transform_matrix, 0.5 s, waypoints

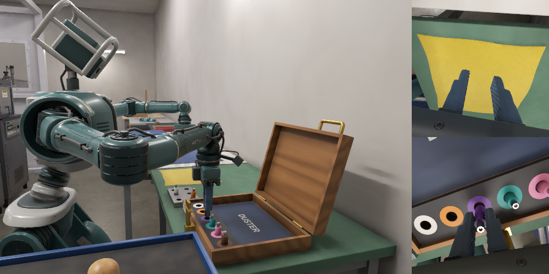R 441 -246 72, -1 0 -100, 0 -100 0, 15. L 435 398 113, -2 -25 -97, 100 -6 -1, 30. Base. Camera 307 -991 387, 17 97 -15, 99 -17 1
right matrix: 1.000 -0.002 -0.006 0.441 -0.002 -1.000 -0.003 -0.246 -0.006 0.003 -1.000 0.072; gripper: 0.015
left matrix: 0.057 0.998 -0.024 0.435 0.965 -0.061 -0.254 0.398 -0.255 -0.008 -0.967 0.113; gripper: 0.030
base: 0.000 0.000 0.000

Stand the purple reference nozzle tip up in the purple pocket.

right matrix: 1.000 0.001 -0.005 0.442 0.001 -1.000 -0.002 -0.246 -0.005 0.002 -1.000 0.055; gripper: 0.005
left matrix: 0.059 0.998 -0.022 0.434 0.965 -0.063 -0.253 0.398 -0.254 -0.006 -0.967 0.114
base: -0.001 0.000 0.000
